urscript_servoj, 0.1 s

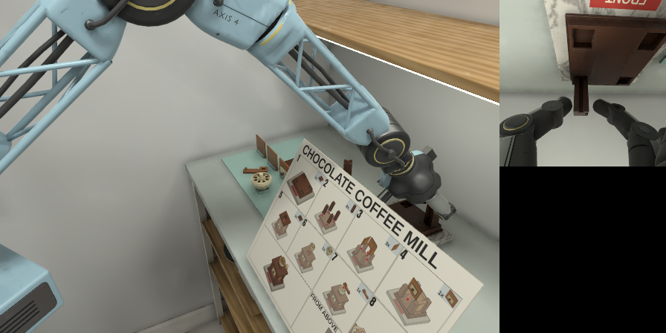R joints 48 48 9 90 8 5 -105, 751 -592 890, 52 -34 -78, 59 81 4, 30, tips 0 -28 176, 30 123 158, 0 26 178, -30 123 159. Torso joints 472. Base. Camera -17 -640 1438, 71 47 -52, 51 -85 -8
servoj([0.8457, 0.8338, 0.1560, 1.5731, 0.1327, 0.0813, -1.8314])
rq_move(204)
set_thumb([0.000, -0.028, 0.176])
set_index([0.030, 0.123, 0.158])
set_middle([0.000, 0.026, 0.178])
set_ring([-0.030, 0.123, 0.159])
set_torso([0.472])
set_base([0.000, 0.000, 0.0000])

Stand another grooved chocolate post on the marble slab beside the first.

servoj([0.8452, 0.8314, 0.1552, 1.5729, 0.1326, 0.0838, -1.8305])
set_thumb([0.000, -0.029, 0.176])
set_index([0.030, 0.124, 0.158])
set_middle([0.000, 0.025, 0.178])
set_ring([-0.030, 0.124, 0.158])
